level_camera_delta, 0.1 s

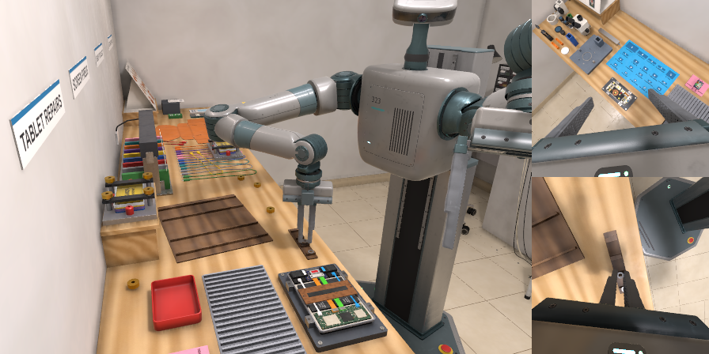R 114 578 945, 0 100 0, 99 0 -11, 14. L 294 259 393, -19 88 -44, -91 0 41, 128. Base. Camera 1361, 0 39 92, 100 -1 0

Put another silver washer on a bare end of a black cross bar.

R492451514500500500494 L500500500500500500500 B500500500
